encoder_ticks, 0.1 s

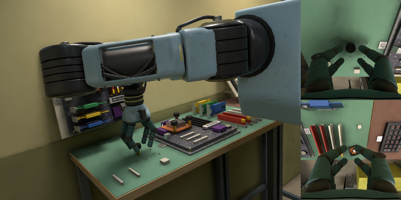R joints 100 82 -96 123 -87 92 -49, 385 -325 126, 0 0 -100, 0 -100 0, 16, tips 19 -16 131, 19 16 131, -19 16 131, -19 -17 131. L joints 90 62 -101 118 -95 80 -33, 415 230 44, 0 0 -100, 1 -100 0, 35, tips 19 26 131, 19 -25 131, -19 -25 131, -19 25 131. Torso joints 687. Base. Camera -227 592 350, 82 -54 -22, -57 -82 -11
3181,2982,959,3451,1059,3099,1492,16,19,-16,131,19,16,131,-19,16,131,-19,-17,131,3068,2751,904,3389,964,2962,1671,35,19,26,131,19,-25,131,-19,-25,131,-19,25,131,687,0,0,2048

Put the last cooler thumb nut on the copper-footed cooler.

3181,2982,959,3451,1059,3099,1492,16,18,-16,131,19,17,131,-19,16,131,-19,-16,131,3063,2750,901,3388,959,2957,1672,35,19,26,131,19,-26,131,-19,-25,131,-19,25,131,687,0,0,2048
